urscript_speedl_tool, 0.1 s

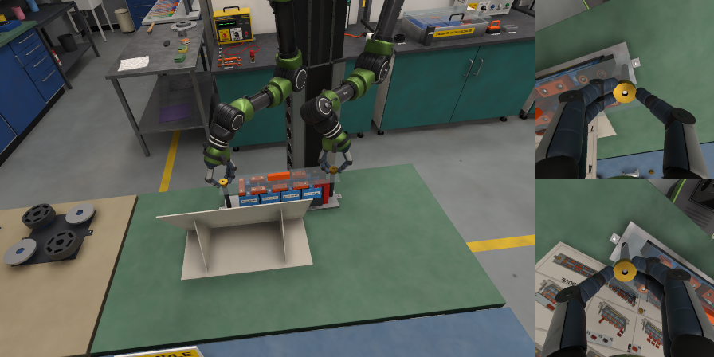R -209 709 751, 0 100 0, 74 0 67, 22, tips 0 -22 145, 12 18 147, -12 17 147. L 179 709 785, 0 100 0, 95 0 -30, 23, tips 0 23 145, 12 -17 146, -12 -17 147. Base. Camera 859, -5 69 73, 100 7 0

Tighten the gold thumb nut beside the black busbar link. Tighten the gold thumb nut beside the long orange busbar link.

speedl(in_tool([-0.009, 0.011, 0.010, 0.00, 0.00, 1.47]), a=5) # right
rq_move(239) # right
set_thumb([0.000, 0.000, 0.000]) # right
set_index([0.000, 0.000, 0.000]) # right
set_middle([0.000, 0.000, 0.000]) # right
speedl(in_tool([0.000, 0.000, 0.000, 0.01, 0.01, 1.49]), a=5) # left
rq_move(239) # left
set_thumb([0.000, 0.000, 0.000]) # left
set_index([0.000, 0.000, 0.000]) # left
set_middle([0.000, 0.000, 0.000]) # left
set_base([0.000, 0.000, 0.00])
